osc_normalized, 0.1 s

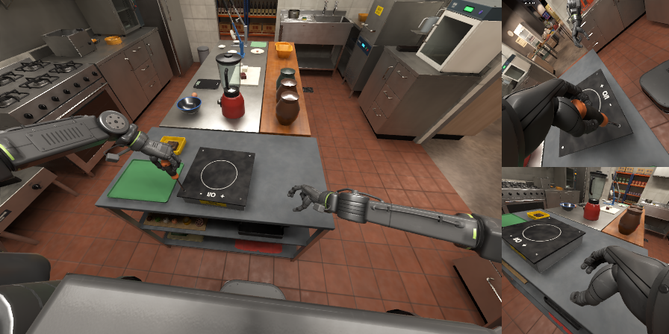R 417 -117 173, -10 51 -85, 98 21 1, 44, tips 13 11 105, 20 68 105, 6 68 105, -8 34 55, -18 33 50. L 465 334 252, 0 1 -100, -16 99 1, 25, tips 14 -19 104, 21 -56 105, 5 -57 105, -9 -36 47, -18 -35 43. Base. Head 6 52. Camera 128 8 722, 62 6 -78, 10 -99 0

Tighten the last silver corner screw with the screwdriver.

[0.000, 0.000, 0.000, 0.000, 0.000, 0.000, -0.09, 0.000, 0.000, 0.000, 0.000, 0.000, 0.000, 0.000, 0.000, 0.000, 0.000, 0.000, 0.000, 0.000, 0.000, 0.000, -0.003, 0.003, 0.001, -0.008, -0.003, -0.219, 0.76, 0.000, 0.000, 0.000, 0.000, 0.000, 0.000, 0.000, 0.000, 0.000, 0.000, 0.000, 0.000, 0.000, 0.000, 0.000, 0.000, 0.000, 0.000, 0.000, 0.000]
